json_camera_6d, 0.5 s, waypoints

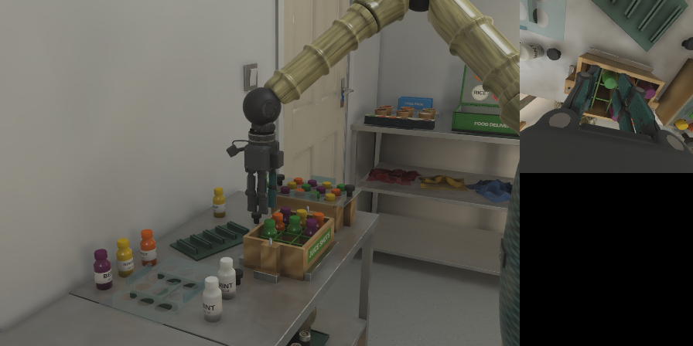R 6 70 1214, 1 95 30, 47 -27 84, 33. Base. Camera 1399, -1 -95 -30
{"arm": {"position": [0.006, 0.070, 1.214], "rotation": [-0.885, -0.136, 0.445, 0.466, -0.270, 0.843], "gripper": 0.033}, "base": [0.000, 0.000, 0.000]}

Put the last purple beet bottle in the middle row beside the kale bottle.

{"arm": {"position": [-0.134, 0.073, 1.159], "rotation": [-0.885, -0.131, 0.447, 0.466, -0.269, 0.843], "gripper": 0.036}, "base": [0.000, 0.000, 0.000]}
